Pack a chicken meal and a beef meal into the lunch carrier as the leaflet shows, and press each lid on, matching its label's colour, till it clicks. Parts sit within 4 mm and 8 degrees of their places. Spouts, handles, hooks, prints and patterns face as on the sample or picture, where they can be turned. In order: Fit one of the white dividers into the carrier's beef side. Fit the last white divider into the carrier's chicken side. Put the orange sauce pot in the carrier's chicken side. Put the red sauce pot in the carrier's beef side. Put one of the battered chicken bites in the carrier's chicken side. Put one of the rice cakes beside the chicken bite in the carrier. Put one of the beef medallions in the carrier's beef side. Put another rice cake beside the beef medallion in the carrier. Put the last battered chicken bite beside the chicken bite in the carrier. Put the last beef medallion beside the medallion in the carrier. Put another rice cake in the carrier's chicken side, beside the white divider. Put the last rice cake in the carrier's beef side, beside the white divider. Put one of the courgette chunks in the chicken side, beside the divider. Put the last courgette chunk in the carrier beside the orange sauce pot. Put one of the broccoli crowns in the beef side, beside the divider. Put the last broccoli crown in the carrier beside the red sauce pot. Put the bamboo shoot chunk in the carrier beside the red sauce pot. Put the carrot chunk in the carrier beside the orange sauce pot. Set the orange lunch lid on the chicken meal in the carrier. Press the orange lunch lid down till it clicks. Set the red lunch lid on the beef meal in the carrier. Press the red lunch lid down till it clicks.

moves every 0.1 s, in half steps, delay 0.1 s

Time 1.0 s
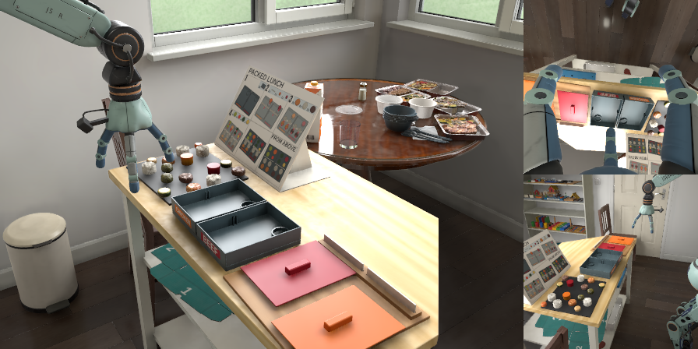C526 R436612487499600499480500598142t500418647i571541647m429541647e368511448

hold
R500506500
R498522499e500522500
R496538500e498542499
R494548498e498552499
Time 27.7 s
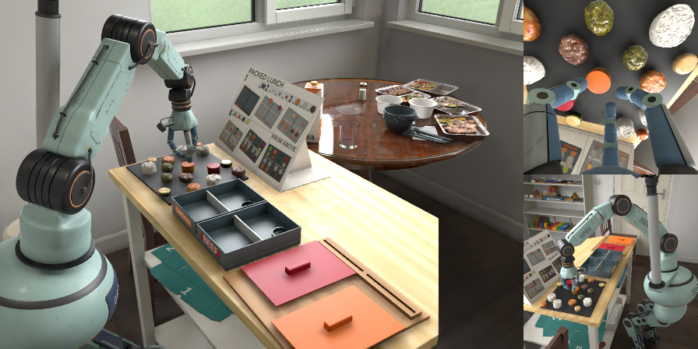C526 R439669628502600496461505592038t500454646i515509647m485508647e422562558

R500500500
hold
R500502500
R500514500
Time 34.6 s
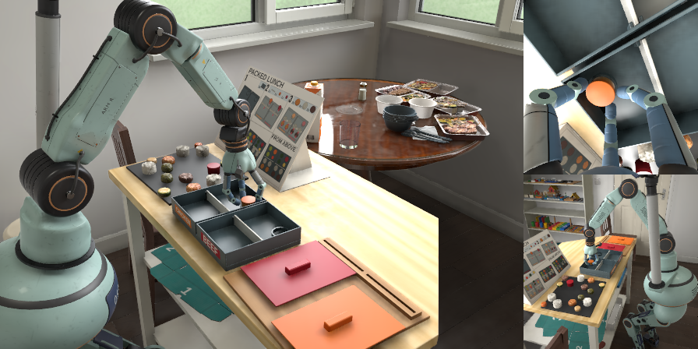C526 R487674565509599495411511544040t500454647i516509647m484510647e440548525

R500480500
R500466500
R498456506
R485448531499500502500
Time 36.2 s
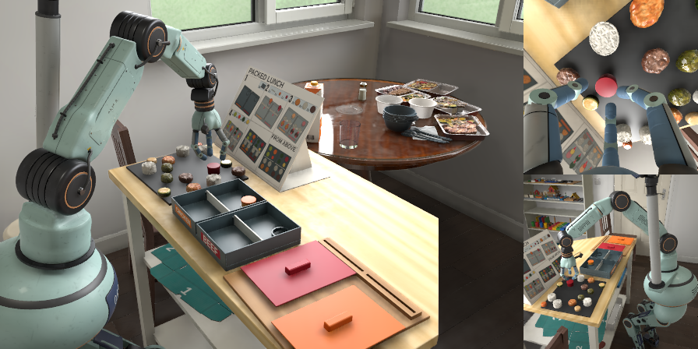C526 R458668621505600496410506544039t500455647i517509647m484509647e430560552

R498510503
hold
hold
R503512499
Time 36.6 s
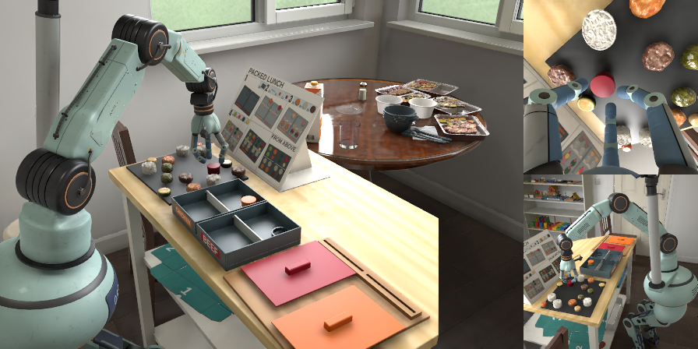C526 R458670622505600497410505544039t500455647i517509647m484509647e430562554

R503524499
R500526500
R498522499
R497516501
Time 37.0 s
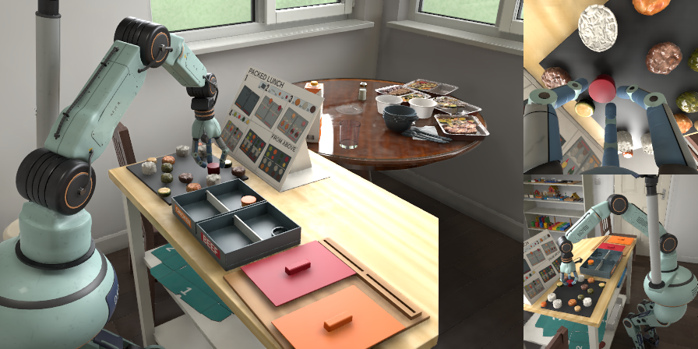C526 R458674622505600497410505544039t500455647i517509647m484509647e431564555

R499508502
R499504502
hold
hold
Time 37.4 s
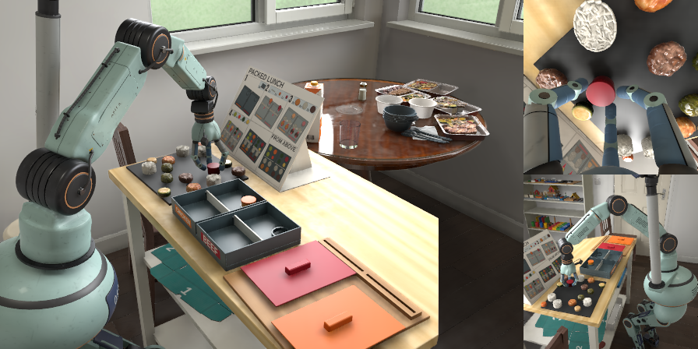C526 R458676623505600497410505544039t500455647i517509647m484509647e431565556

hold
Rt500502500i496498501m504498501
hold
Ri496498500m504497500
Ri495497499m504497499
Rt500502499i493496497m507496497
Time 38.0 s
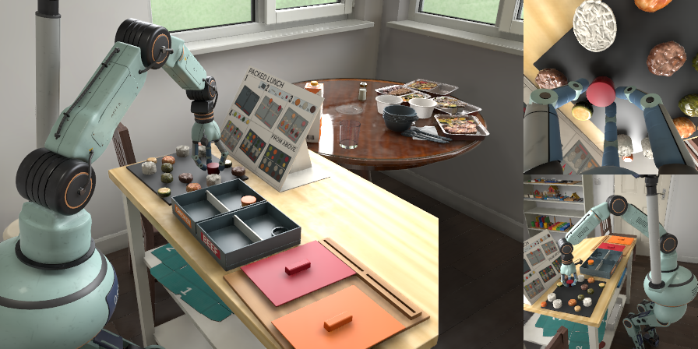C526 R458676623505600497410505544035t500456647i514508648m486508648e431565556

Rt500503499i493496497m507496497
Rt500505498i492496496m507495496
Rt500507498m506495496
Rt500508498i495496497
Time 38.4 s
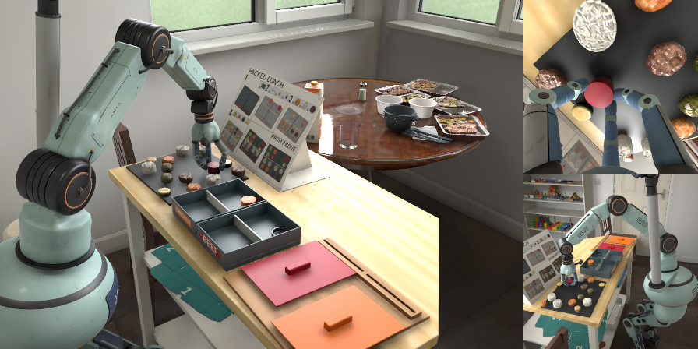C526 R458676623505600497410505544029t500455646i509506646m491506646e431565556

Rt500510499i497495498m504495498
hold
hold
R500484500
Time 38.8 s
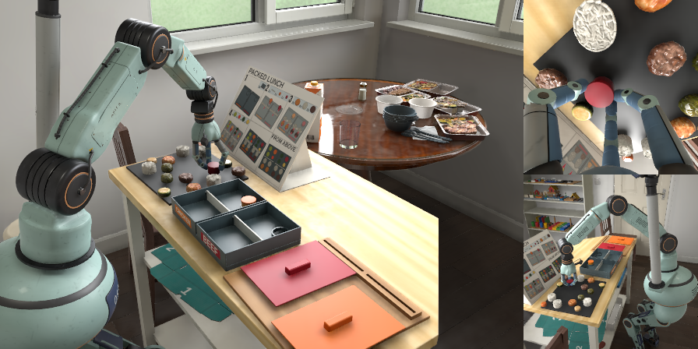C526 R458676623505600497410505544028t500456646i508506646m491506646e431565556

R501464498
R504440491
R512426474
R531436441500498500500
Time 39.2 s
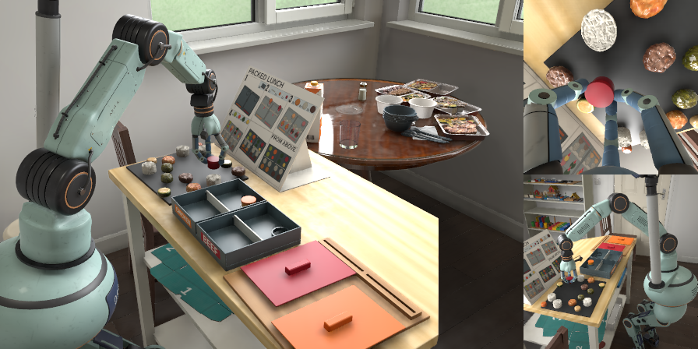C526 R458669622505600497410505544028t500456646i508506646m491506646e430561553

R549458410
R559480393
R560494389498498499500
R560500389
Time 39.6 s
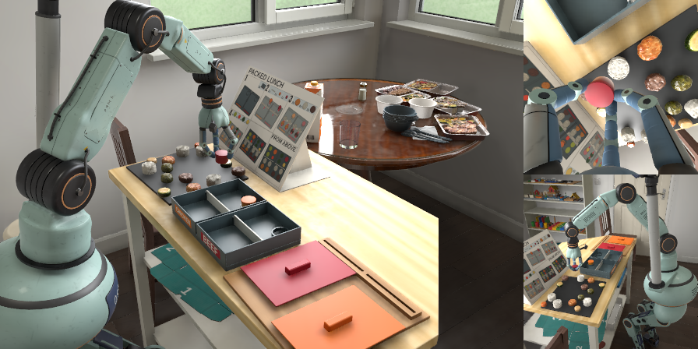C526 R467659604505600498410505543028t500456646i508506646m491506646e432551539

R560502389498498499500
R561502387
R561500387497498498500
R560500389
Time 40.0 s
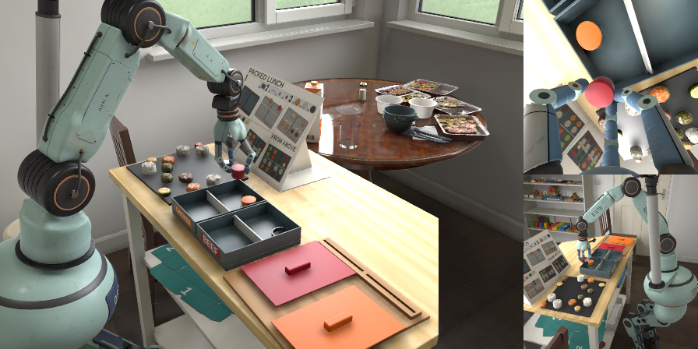C526 R481659579505600498409505542028t500456646i508506646m491506646e434545526

R560500389
R560500389499498497500
R560500389
R559504390497498498500
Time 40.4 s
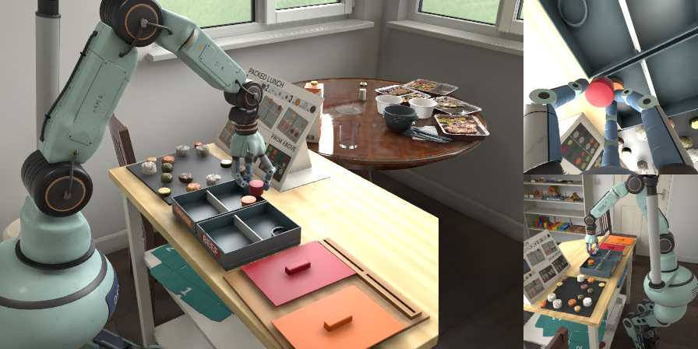C526 R494659555506600498409506541028t500456646i508506646m491506646e436542515

R557512397
R543524423
R527530451
R512520477498498499500
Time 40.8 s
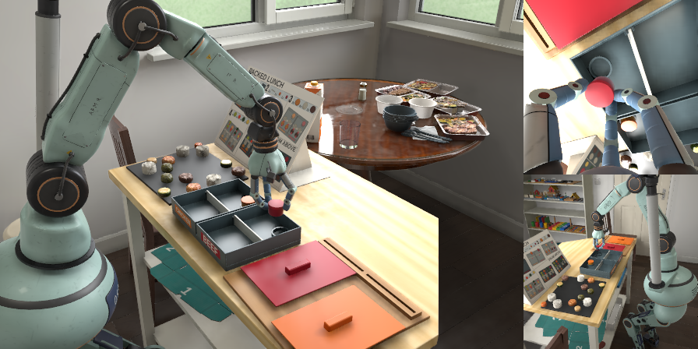C526 R505662533506600497408507540028t500456646i508506646m491506646e440543509

R503508495
hold
hold
hold
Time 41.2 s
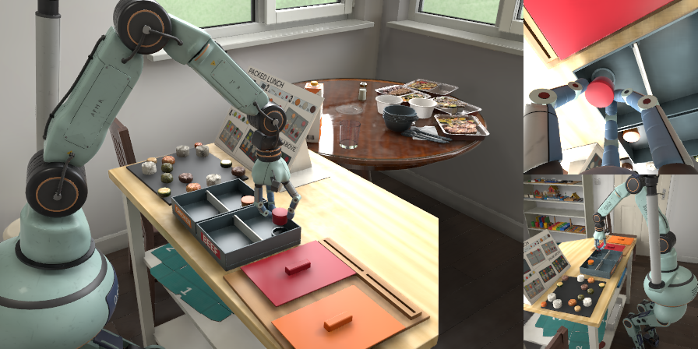C526 R507665531507600497408507539028t500456646i508506646m491506646e442544509

hold
R501500498499500490500
R503502499499498483500
R500516500
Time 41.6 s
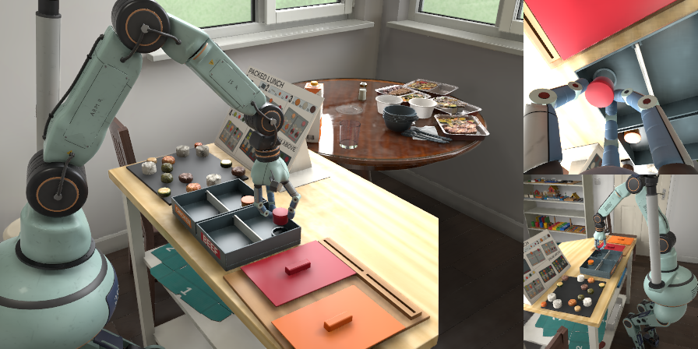C526 R507665530511599496409512539028t500456646i508506646m491506646e441544508

R500530500
R501534498
R501528498
R500520500
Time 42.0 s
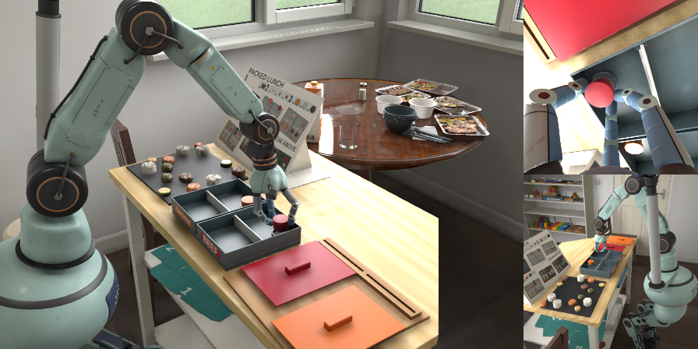C526 R508671530514599496409514538028t500456646i508506646m491506646e443545509

R500514500
R500512500501500498500
R500510500
R500508500
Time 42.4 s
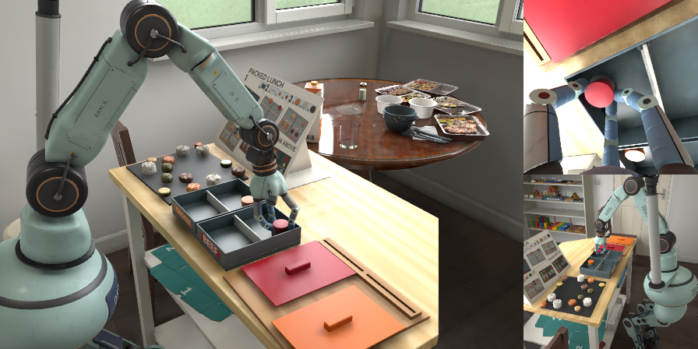C526 R508674530515599497409515538028t500456646i508506646m491506646e445547510

R500508500
hold
hold
Rt500502500i503499500m497500500
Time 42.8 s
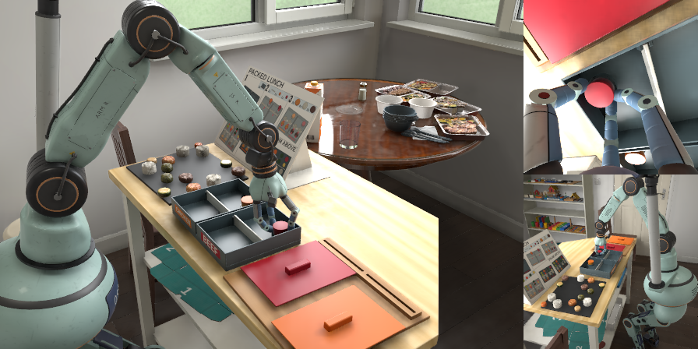C526 R508675530515599497409515538027t500456646i508506646m491506646e446547510

Ri505499501m496499500
Rt500499501i505501500m496501500
Rt500498500m496502500
Ri504502500m497503500
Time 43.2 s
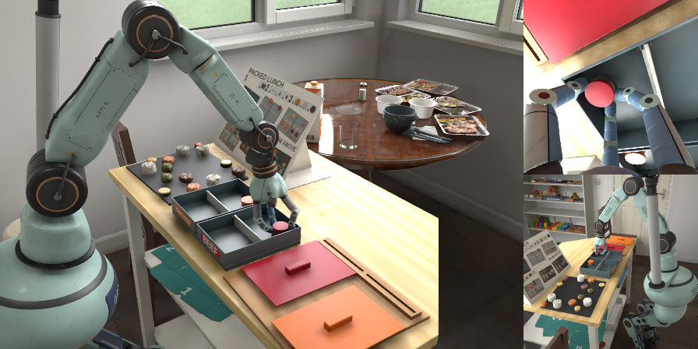C526 R508675530515599497409515538033t500454647i511507646m488507646e446547510

Rt500499499i503503500m497503500
Rt500500499i503504499m496503500
Rt500501500i503504499m496503500
Ri505503501
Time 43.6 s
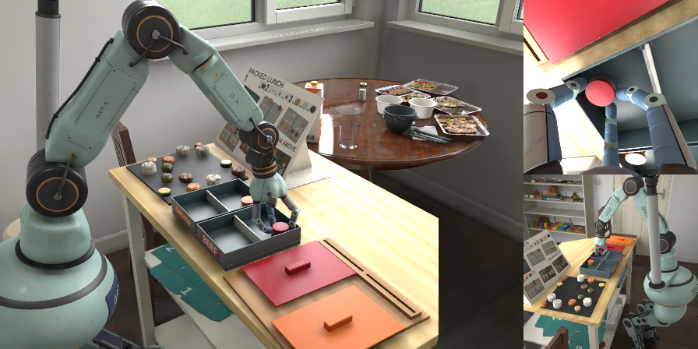C526 R508675530515599497409515538040t500453646i514510645m484510646e446547510

Rt500500501i505501501m497501500
Ri503500501
Rm499500500
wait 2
R500490500
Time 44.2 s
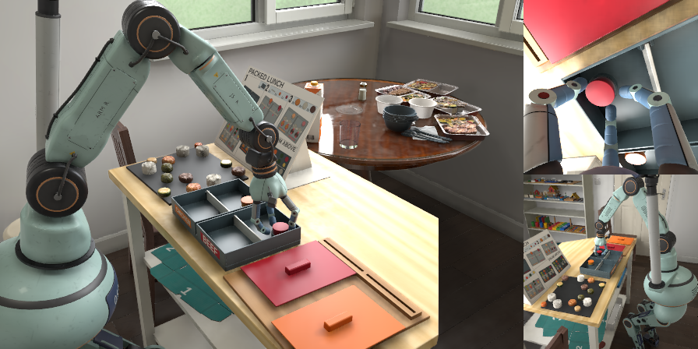C526 R508675530515599497409515538045t500453647i519512646m481512646e446547510

R500478500
R500464500
R495452504
R478446524501506503500
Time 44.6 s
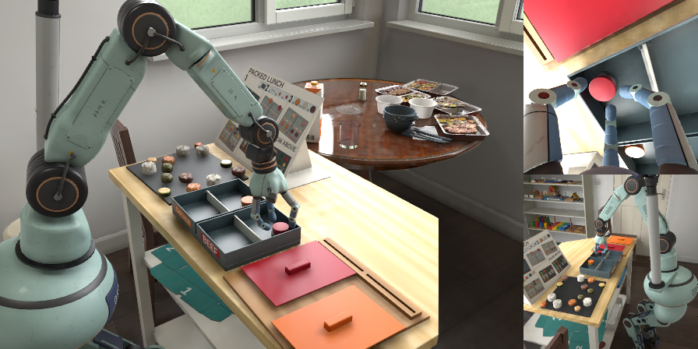C526 R508671530515599497409515538045t500453647i519512646m481512646e443545509

R456448546502510504500
R435468568502512504500
R424488582502516504500
R420500587504518505500
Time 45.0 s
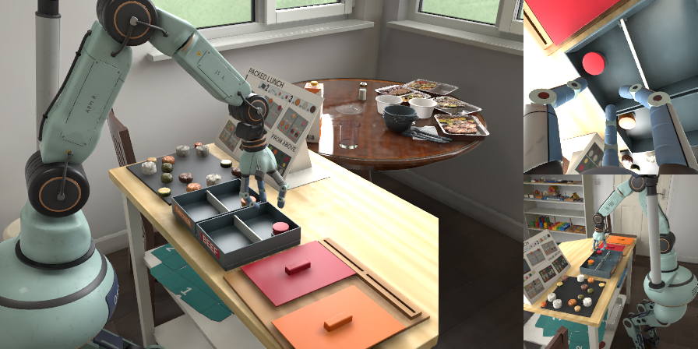C526 R499661540513599497411513544045t500453647i519512646m481512646e434540509

R419502586505518508500
R419500586505520508500
R419500586505520508500
R419502586505520508500
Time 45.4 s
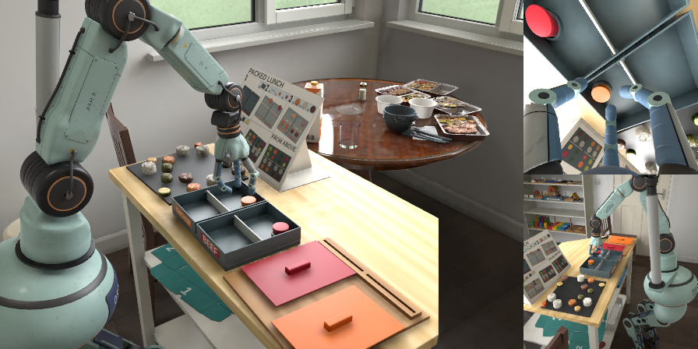C526 R481660558509600497418509557045t500453647i519512646m481512646e430539514

R418502587505522508500
R418504587503522507500
R418510587503520507500
R422520583505518508500
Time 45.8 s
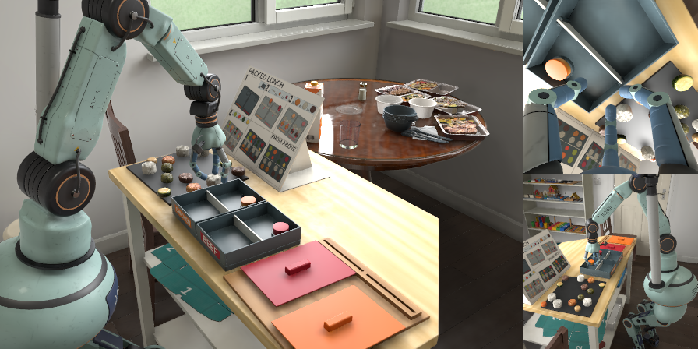C526 R463660577505600498428505569045t500453647i519512646m481512646e427540522

R428530575503516507500
R449540553503514507500
R472542532504512505500
R490528512
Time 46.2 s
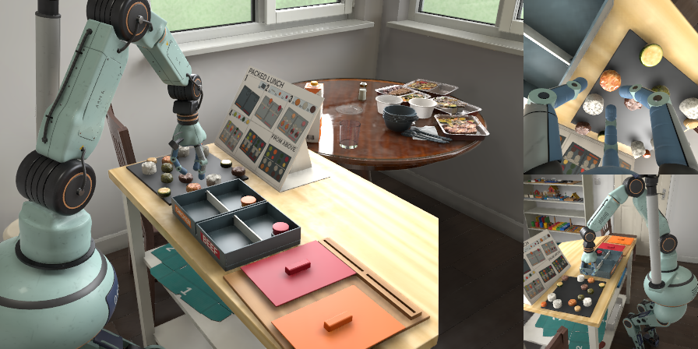C526 R448666592501600499437501577045t500453647i519512646m481512646e426544533

hold
hold
R500500500500500500500
hold
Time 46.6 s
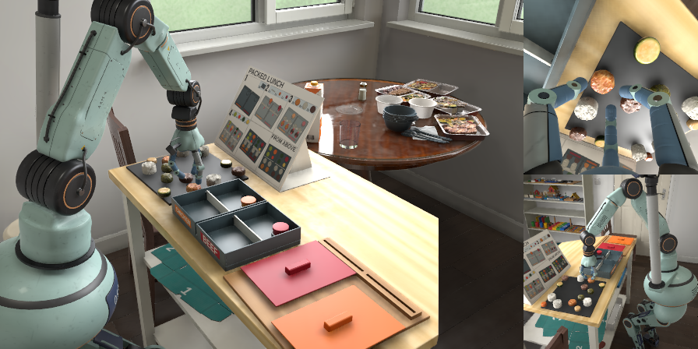C526 R446670594500600500439500579045t500453647i519512646m481512646e426546535

R500502500
R500514500
R500528500
R500532500
R500528500
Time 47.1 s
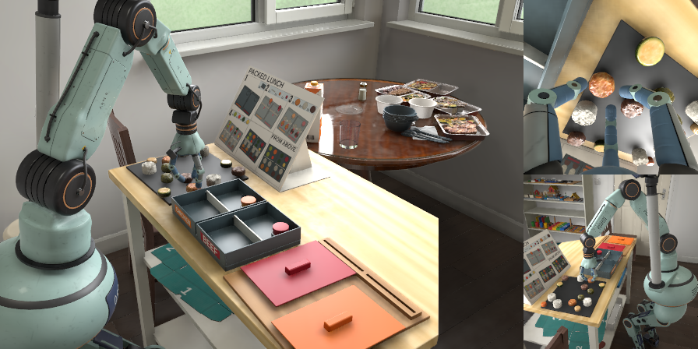C526 R446674594500600500439500579045t500453647i519512646m481512646e427547537

R500520500
R499512502
hold
hold
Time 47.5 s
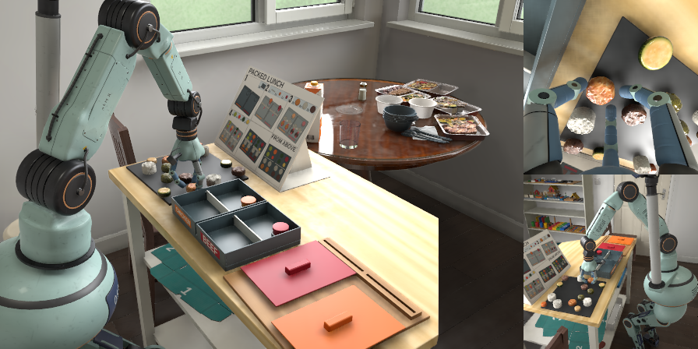C526 R446678594500600500439500579045t500453647i519512646m481512646e428549539

hold
Rt500503500i496497501m504497501
hold
hold
Ri496497500m504497500
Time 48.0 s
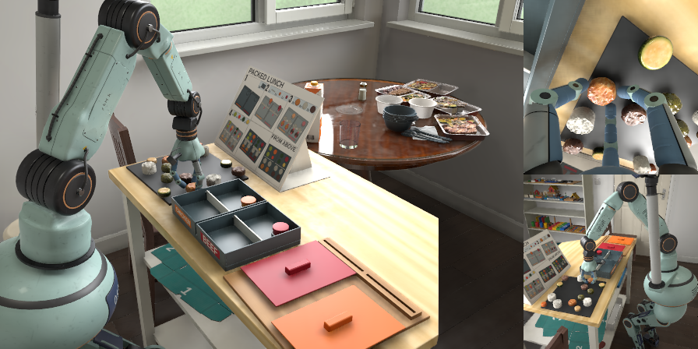C526 R446678594500600500439500579039t500456647i516510647m484510647e428549540

Ri496497500m505497500
Rt500501499i495497499m505497499
Ri495497499m506497498
Rt500504498i495497499m507496497
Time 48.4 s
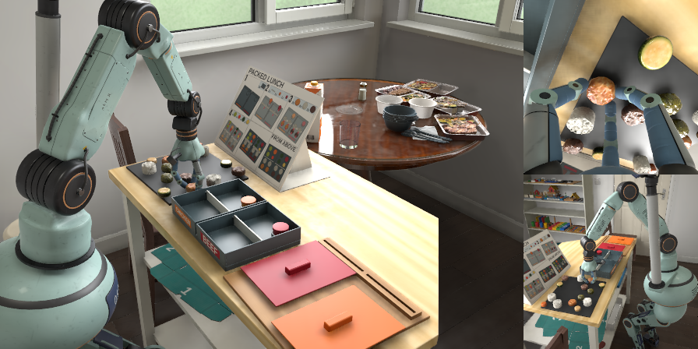C526 R446678594500600500439500579034t500455647i513508648m487507648e428549540

Rt500505499i495497499m508496497
Rt500507499i494496498m508496497
Rt500508499i492495496m507495496
Rt500509500
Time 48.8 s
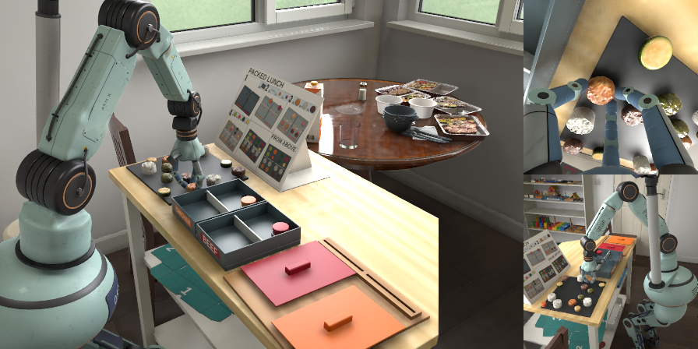C526 R446678594500600500439500579031t500456646i512507648m490507647e428549540

R500498500
R500484500
R501466498500502500500
R502440489497510501500
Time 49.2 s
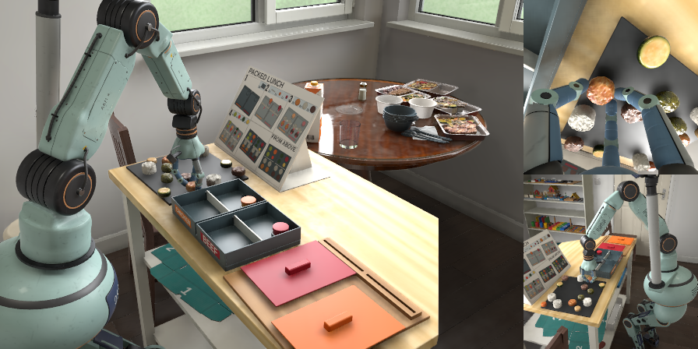C526 R446675594500600500439500579030t500457647i511507648m490507647e428549539

R506420475493518500500
R515428440491526499500
R523452405488532500500
R530476384487536499500
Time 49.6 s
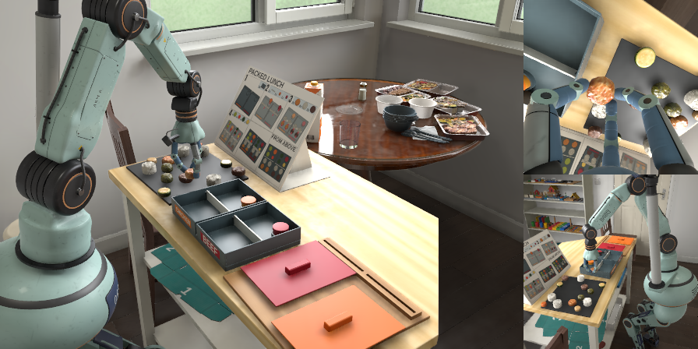C526 R449661585500600495452504588030t500457647i511507648m490507647e424542529

R533494376488538497500
R531506377486538496500
R529516385486536496500
R522530414488530497500
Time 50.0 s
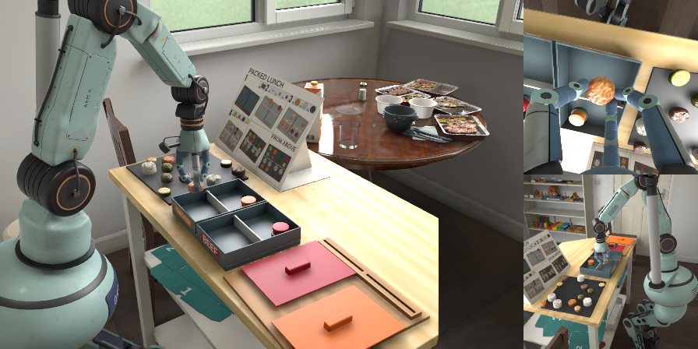C526 R455660558500599487479513597030t500457647i511507648m490507647e423536515

R514538445491524496500
R506526473493514496500
hold
hold
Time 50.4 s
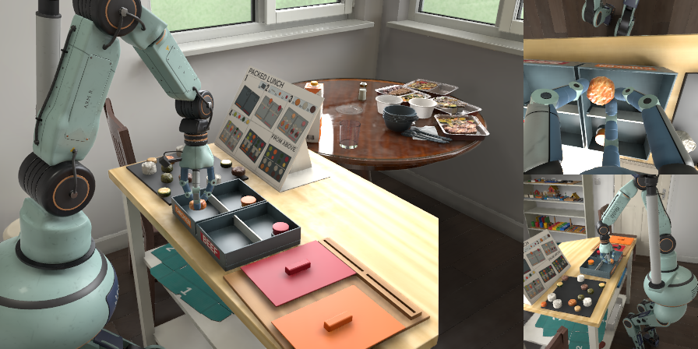C526 R458665548500598481494518598030t500457647i511507648m490507647e425537514

R500502500
R502504501
R500518500499502502500
R500534500500504500500
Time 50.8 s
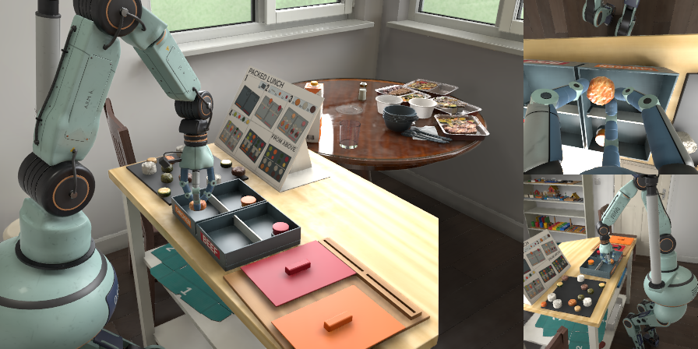C526 R458666548500598481494519598030t500457647i511507648m490507647e425537514

R502538501
R501534498
R501528498
R500520500
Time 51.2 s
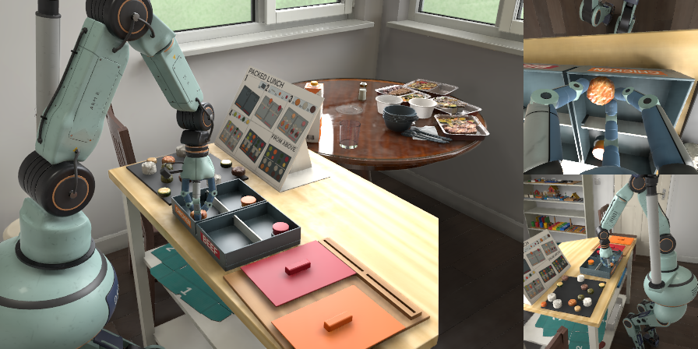C526 R458674547500598481495519598030t500457647i511507648m490507647e429540519

R500512500
R500508500
hold
hold
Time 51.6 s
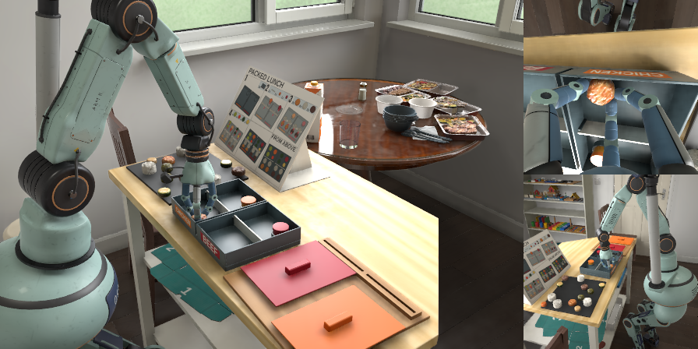C526 R458676548500598481495519598030t500456647i511507648m490507647e431542521

Rt500491500i504502500m496502500
Rt500488500
Rt500487500
Rt500495499i504502500m495502500
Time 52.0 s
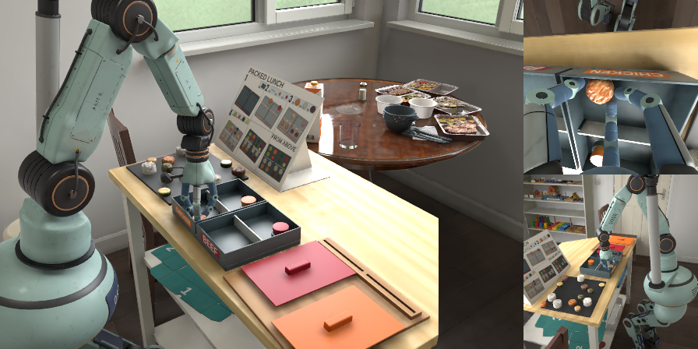C526 R458676548500598481495519598040t500447647i514508647m488508647e431542521

Rt500503499
Rt500509499i501500500m498501500
Rt500506500
Ri500500499
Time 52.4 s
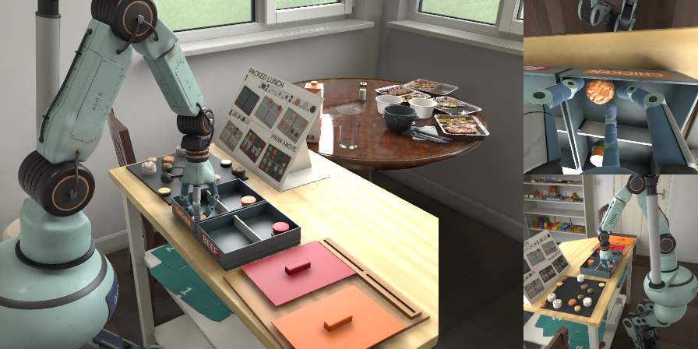C526 R458676548500598481495519598042t500451646i516510647m484510646e431542521

hold
Rm499500500
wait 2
R500490500
R500476500
R500458500
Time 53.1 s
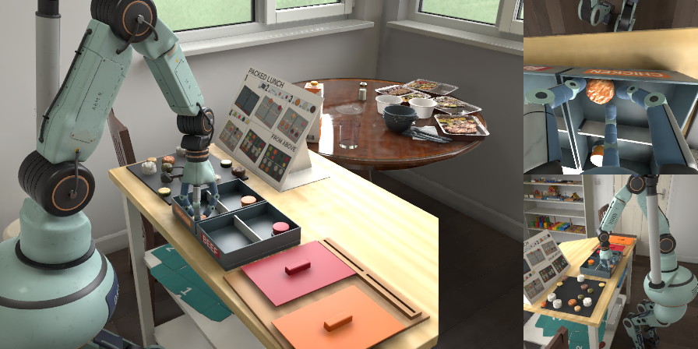C526 R458675548500598481495519598042t500451647i516509646m483510647e431541520

R500444504
R502440530502496501500
R503446559503490502500
R504468586505486503500
